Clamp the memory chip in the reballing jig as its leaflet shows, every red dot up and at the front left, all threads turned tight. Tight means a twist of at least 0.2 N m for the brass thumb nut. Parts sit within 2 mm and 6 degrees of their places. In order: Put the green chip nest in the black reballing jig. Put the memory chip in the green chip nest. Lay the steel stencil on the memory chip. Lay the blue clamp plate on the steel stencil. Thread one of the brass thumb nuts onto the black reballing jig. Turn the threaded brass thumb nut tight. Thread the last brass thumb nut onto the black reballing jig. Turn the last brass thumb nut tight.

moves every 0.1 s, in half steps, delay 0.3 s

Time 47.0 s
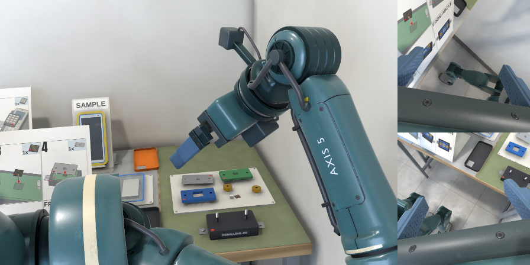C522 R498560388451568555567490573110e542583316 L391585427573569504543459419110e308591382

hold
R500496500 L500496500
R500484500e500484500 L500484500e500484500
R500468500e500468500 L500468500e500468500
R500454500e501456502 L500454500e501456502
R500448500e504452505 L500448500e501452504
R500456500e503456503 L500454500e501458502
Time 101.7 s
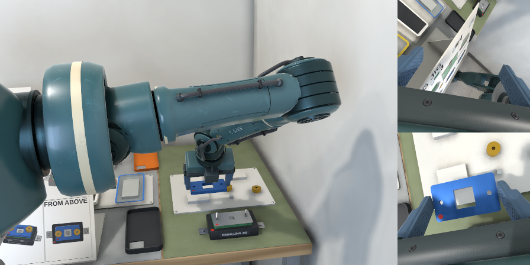C522 R503628475493584554599501511091e538539395 L382558461573569504543459419110e299565416

R533504442
R521512465
R509514483
R505510494
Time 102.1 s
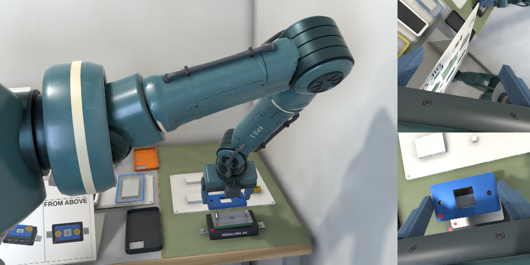C522 R511628462493584554599501512091e537527386 L382558461573569504543459419110e299565416

hold
hold
hold
hold
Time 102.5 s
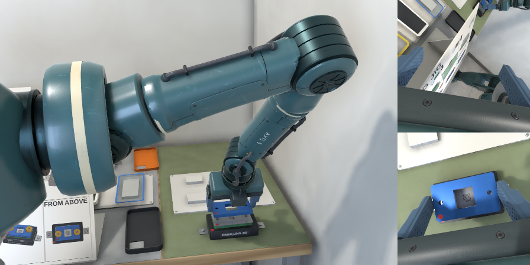C522 R513630460493584554599501512091e537528384 L382558461573569504543459419110e299565416

R500504500499500502500
R500508500
R500508500498500501500
R498506501
R500508500
R500510500
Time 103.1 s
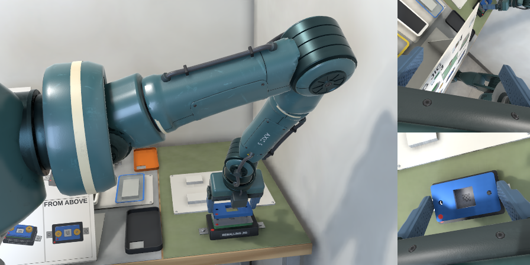C522 R513632460492584553599502512091e537529385 L382558461573569504543459419110e299565416

R500510500
R500510500
R500512500
R500512500
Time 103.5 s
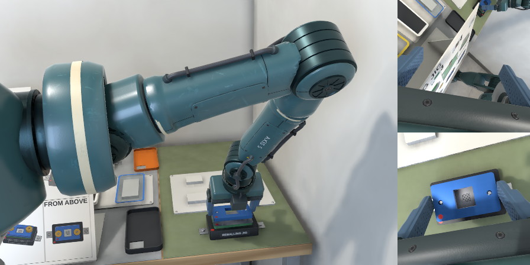C522 R512634460492585553599502512091e538530386 L382558461573569504543459419110e299565416

R499514498
R501502502500500500500
R500502500498500501500
hold
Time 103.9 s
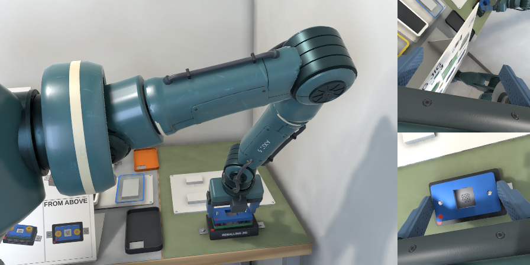C522 R512634460492584554599501512091e538532386 L381558461573568504542459419110e299565416

hold
hold
hold
hold
hold
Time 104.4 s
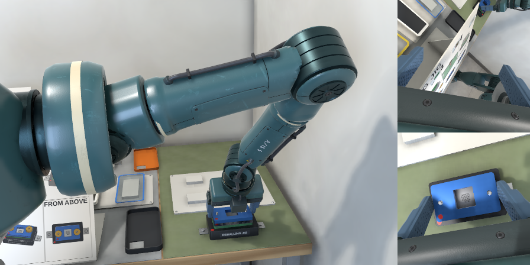C522 R513635460493584553599501512091e538532386 L382558461573569504543459419110e299565416

R498500501
R498500501500500500500
R499502498
hold
R500500500
hold
R498502499
hold
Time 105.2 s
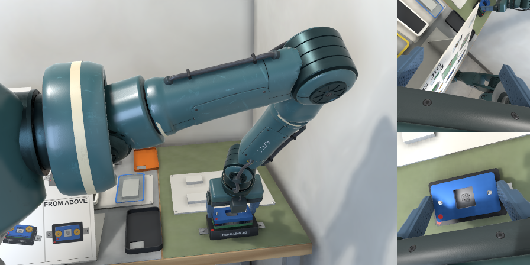C522 R513635460493584553599501512091e538532386 L382558461573569504543459419110e299565416

R500502500
hold
hold
hold
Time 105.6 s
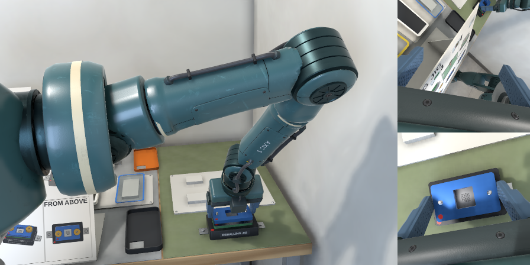C522 R513635460493584553599501512091e538532385 L382558461573569504543459419110e299565416

R498500501
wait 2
R500502500
hold
R499502502
hold
R498500501
R499500498
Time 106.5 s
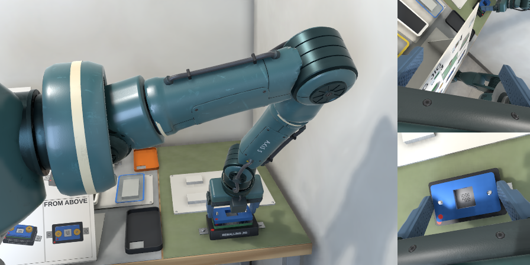C522 R513635460493584553599501512091e538532386 L382558461573569504543459419110e299565416

R500502500
R501502502
R498502501
R498500499
hold
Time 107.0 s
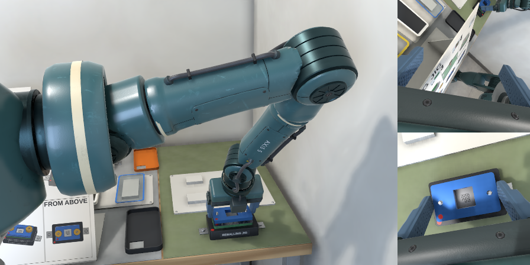C522 R512635460493584553599501512091e538532386 L381558461573569504543459419110e299565416

R500502500
hold
hold
hold
hold
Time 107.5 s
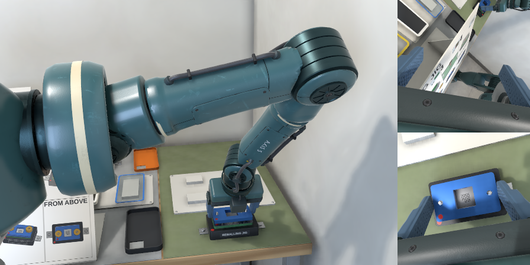C522 R512635460493584553599501512091e538532386 L382558461573569504543459419110e299565416

R499500498
hold
R501502502
hold
R498502501
hold
R502498499
R500500500
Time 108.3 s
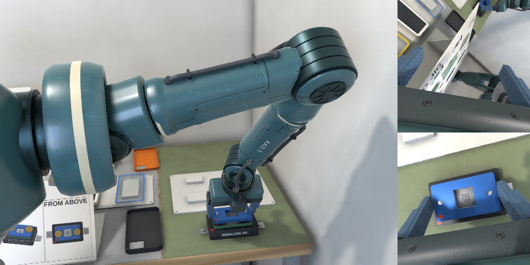C522 R513635460493584553599501512091e538532386 L382558461573569504543459419110e299565416

R498500501
R498502501
R499502498
hold
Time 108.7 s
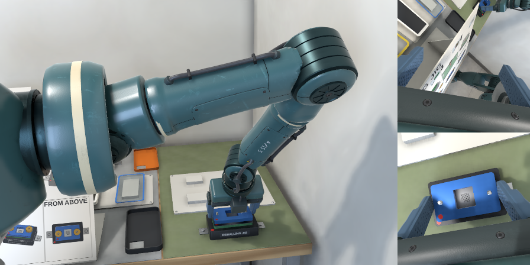C522 R513635460493584553599501512091e538532386 L382558461573569504543459419110e299565416

R501500502
R499500502
R500502500
hold
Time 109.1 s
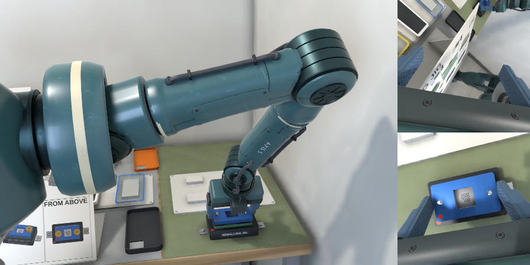C522 R513635460493584553599501512091e538532386 L382558461573569504543459419110e299565416

hold
hold
hold
hold
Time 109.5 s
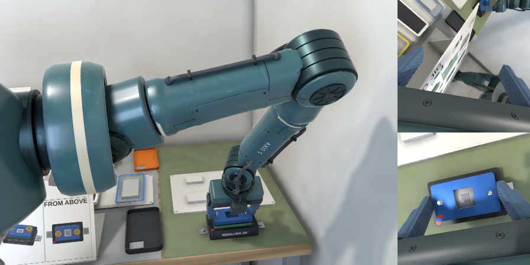C522 R513636460493584553599501512091e538533386 L382558461573569504543459419110e299565416

R500502500
R500506500
R500506500
R500502500500502500500
R500502500
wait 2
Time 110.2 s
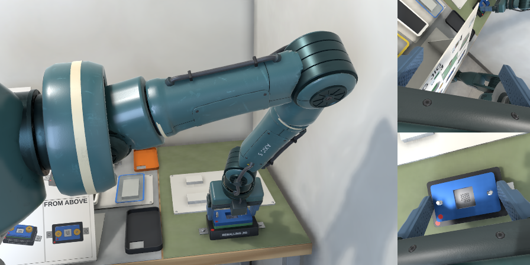C522 R513636460493584553599501511091e538533386 L382558461573569504543459419110e299565416

R500502500500500500514
hold
hold
hold
R500496500
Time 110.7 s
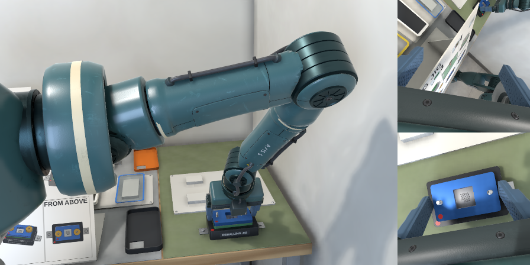C522 R512637460493584553599502511105e538534386 L382559461573569504543459419110e299565416

R500484500
R500472500
R500470500
R500476500
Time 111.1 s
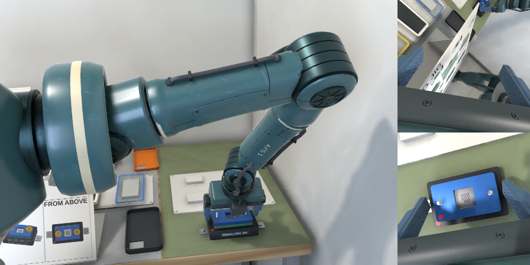C522 R512635460493584553599501511105e538532386 L382558461573569504543459419110e299565416

R498486501
hold
hold
R502500506498502499460
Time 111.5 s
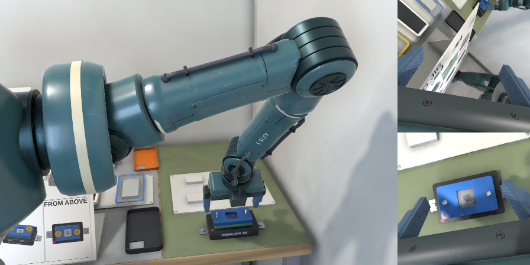C522 R512630460493584553599501511105e537528384 L382558461573569504543459419110e299565416

R507500529489514499460
R509502558481528499460
R508504583471542500460
R504504599464552504460
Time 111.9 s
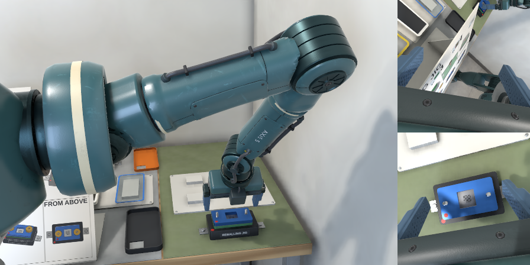C522 R513630462495586551600501507095e537528387 L382558461573569504543459419110e299565416

R502504606461556509462
R500506606462556511500
R500516598465554515500e435650611
R496526587469546515500e419600614
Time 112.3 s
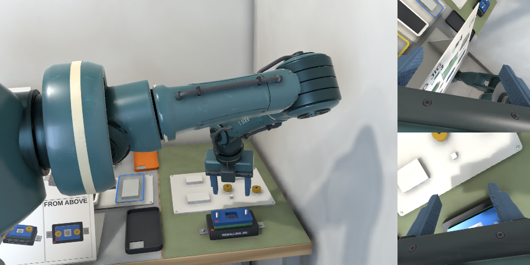C522 R514631482506596528596502473059e537551402 L382558461573569504543459419110e299565416

R497528568478536511500
R499524546487524506500
R504512526494514502500
hold
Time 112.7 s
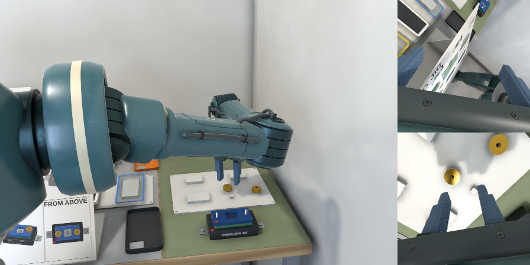C522 R513636500499600503582502443039e522575423 L382558461573569504543459419110e299565416

hold
hold
R502512501
R502524501
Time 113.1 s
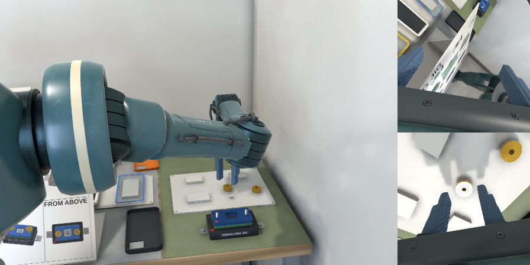C522 R513637503498600500578502438039e518576428 L382558461573569504543459419110e299565416

R502528499
R502522499
R500512500
R500504500
